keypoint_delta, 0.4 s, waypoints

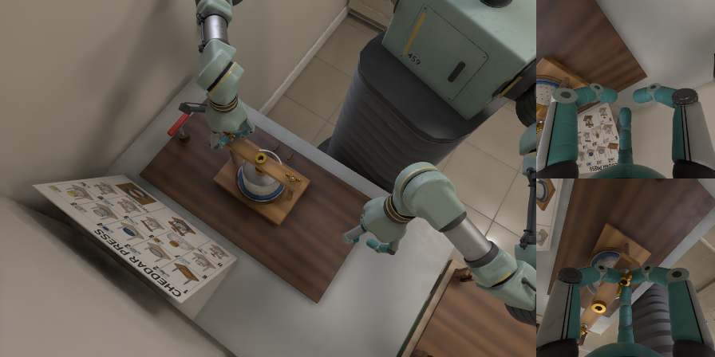R -96 838 421, -1 100 -3, 55 4 84, 11, tips 0 -15 132, 11 6 132, -11 6 131. L 208 831 164, -24 96 -16, 74 8 -67, 24, tips 0 20 132, 18 -11 132, -17 -10 132. Base. Camera 1031, 0 94 35, 100 0 0

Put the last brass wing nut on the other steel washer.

R500509500506499510494499491t500505497i497496498m503494497 L500500500504500497497499503t500500500i501500500m499500500 B500500500
